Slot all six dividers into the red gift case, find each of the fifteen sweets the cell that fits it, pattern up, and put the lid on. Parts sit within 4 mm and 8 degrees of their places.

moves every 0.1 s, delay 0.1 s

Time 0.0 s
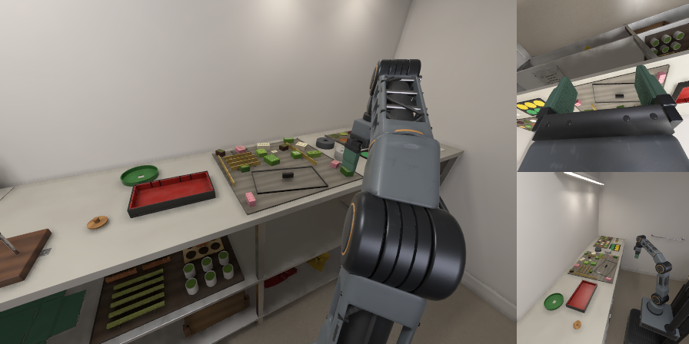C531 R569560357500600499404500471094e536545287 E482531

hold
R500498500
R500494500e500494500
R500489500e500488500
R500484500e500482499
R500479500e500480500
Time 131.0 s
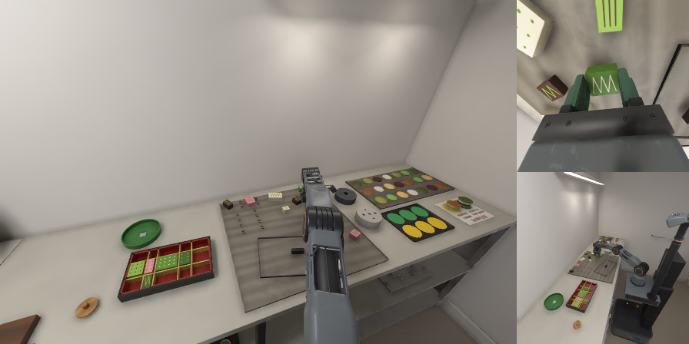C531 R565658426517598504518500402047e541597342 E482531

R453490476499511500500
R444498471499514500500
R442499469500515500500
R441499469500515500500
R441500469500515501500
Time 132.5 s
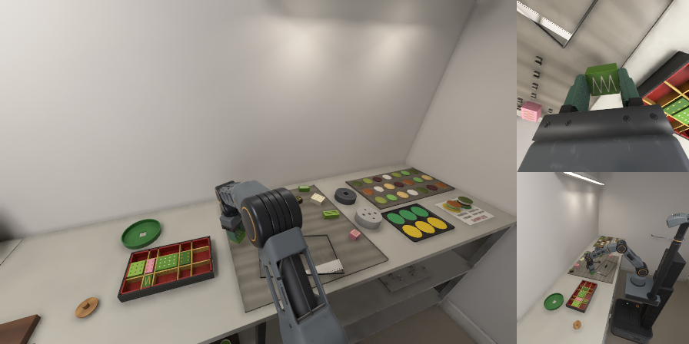C531 R478654383515598490444500417047e504566320 E482531

R441500470500515501500
R441500470500516500500
R441500470499516500500
R441500470499515501500
R441499470500515501500
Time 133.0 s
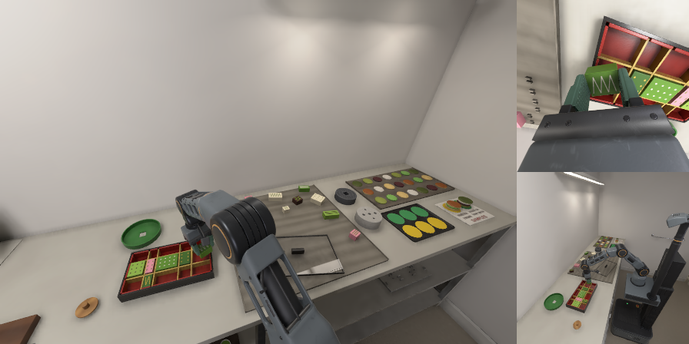C531 R447653368512598487424501435047e491569315 E482531

R441499470500515501500
R441500470500515500500
R441500471500515500500
R441500471500515501500
R443500472499515501500
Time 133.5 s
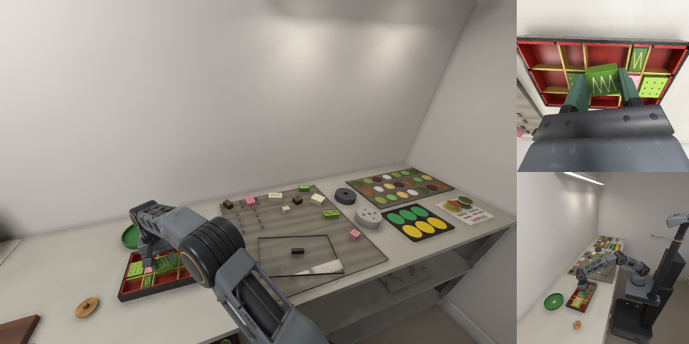C531 R416653353508598484409501458047e477579310 E482531

R451502475499513501500
R461505480500510501500
R475508488500506501500
R487510495
R495508499
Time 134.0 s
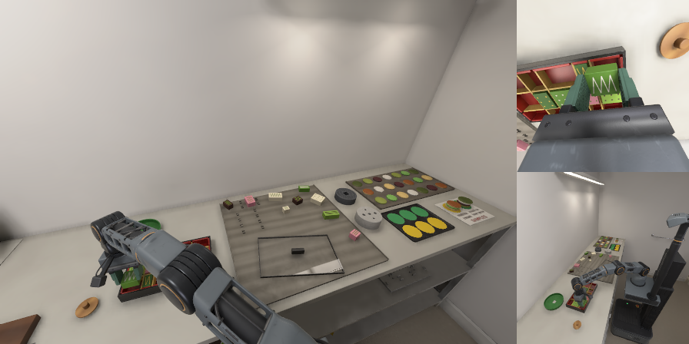C531 R396656344505598483403500475047e465595307 E482531

hold
hold
hold
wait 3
R500503499
R500507499499499499500
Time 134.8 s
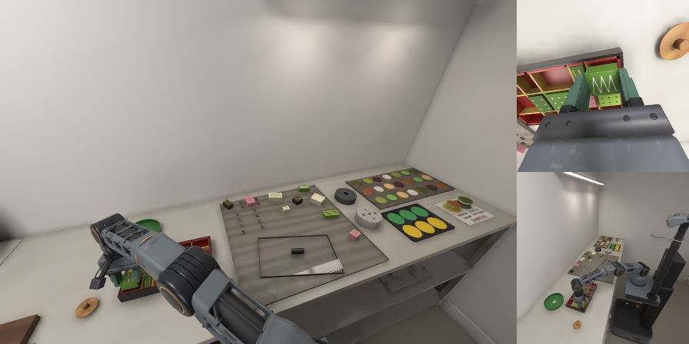C531 R395657343504598483403500475047e464597307 E482531

R500509499
R500510500
R500509500
R500509500
hold
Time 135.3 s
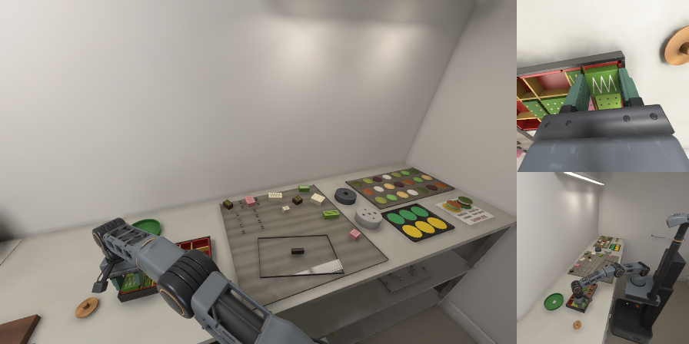C531 R395662343505598482403500474047e463600308 E482531

hold
hold
hold
R500500500500500500507
hold
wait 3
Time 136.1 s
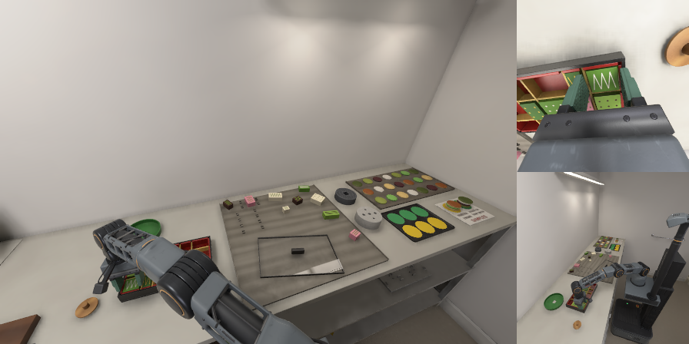C531 R395663343505598482403500474054e463600308 E482531

hold
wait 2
R501492502
R504484505500501500500
R510479514501507501500
R518480524503516502500
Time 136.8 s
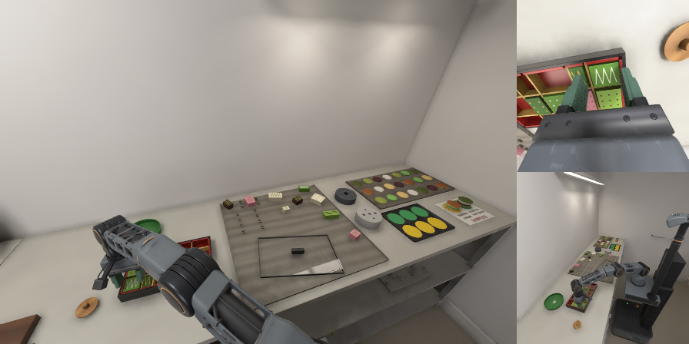C531 R396659345505598482403500475054e464599308 E482531

R526486538506528504500
R533494547508538505500
R536498552508543506500
R537498553507543507500
R537497553506541508500
